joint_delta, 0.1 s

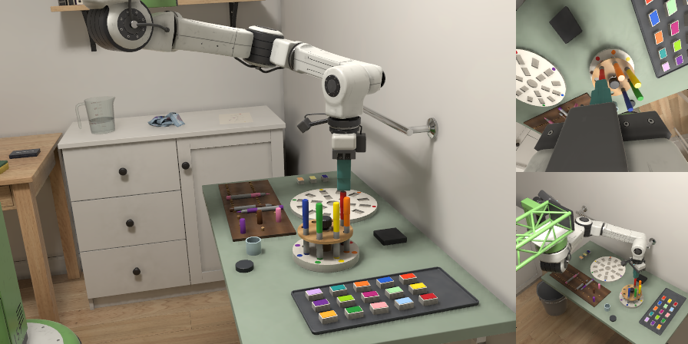R joints -28 78 99 91 -78 -81 -45, 777 -168 926, 0 0 -100, -34 -94 0, 0. Torso joints 488. Base. Camera 402 -1222 1334, 16 93 -32, 98 -19 -5

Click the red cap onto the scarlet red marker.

R500492505496507505501500
